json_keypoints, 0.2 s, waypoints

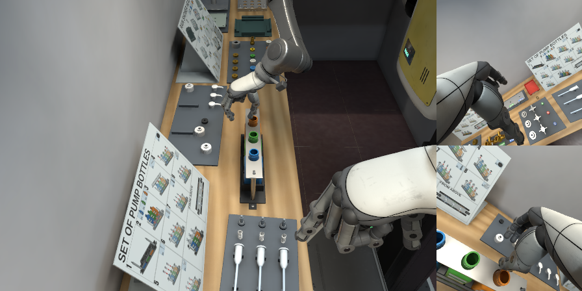R 545 -97 1036, 3 0 -100, 100 -1 3, 41, tips 14 22 134, 26 79 135, 7 79 135, -11 44 71. L 414 538 1389, 0 0 -100, -100 0 0, 74, tips 9 10 133, 16 -112 134, 6 -47 80, -11 -44 72. Base. Camera 550 769 1760, 6 -71 -70, -100 -4 -4
{"right": {"points": [541.4, -97.5, 1156.3, 514.3, -96.9, 1035.5, 575.0, -97.6, 1037.1], "thumb": [13.8, 21.8, 134.5], "index": [25.8, 78.5, 135.4], "middle": [6.8, 78.7, 135.4], "ring": [-11.0, 43.7, 71.2]}, "left": {"points": [414.2, 538.4, 1508.5, 367.2, 538.0, 1388.6, 460.8, 538.0, 1388.5], "thumb": [8.7, 10.1, 133.0], "index": [16.3, -112.2, 134.2], "middle": [6.3, -47.3, 80.1], "ring": [-11.2, -43.6, 71.8]}, "base": [0.0, 0.0, 0.000]}

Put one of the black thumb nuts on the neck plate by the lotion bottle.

{"right": {"points": [603.9, -175.7, 1126.2, 579.4, -174.3, 1005.3, 636.8, -174.8, 1007.3], "thumb": [13.8, 23.7, 134.5], "index": [25.8, 78.0, 135.4], "middle": [6.8, 78.1, 135.4], "ring": [-11.0, 43.7, 71.9]}, "left": {"points": [414.5, 538.2, 1508.2, 367.6, 538.2, 1388.3, 461.1, 538.2, 1388.2], "thumb": [8.8, 9.9, 133.1], "index": [16.8, -112.5, 134.8], "middle": [6.3, -47.0, 80.6], "ring": [-11.2, -43.6, 72.0]}, "base": [0.1, 0.6, 0.000]}
